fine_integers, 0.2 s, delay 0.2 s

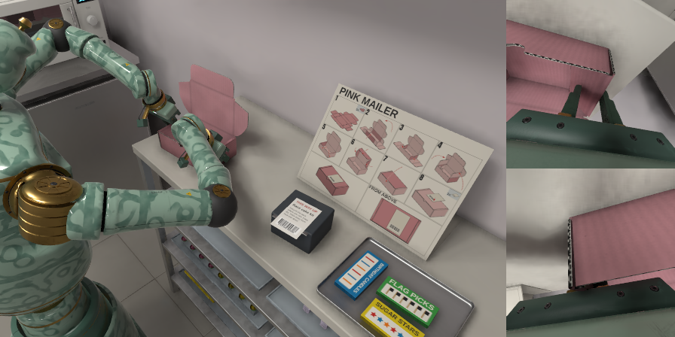R 597 -81 21, 59 7 -80, -10 99 1, 9. L 553 116 63, 41 6 -91, -13 99 0, 34. Base. Camera 14 -836 775, 52 56 -65, 73 -69 0
59663,-8117,2145,-1237,25029,578,902,55323,11591,6276,-1823,27144,444,3380,0,0,0

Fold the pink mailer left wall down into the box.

59789,-8109,1571,-1201,24761,753,0,56637,12061,3244,-1694,24962,560,1925,-1,2,-1
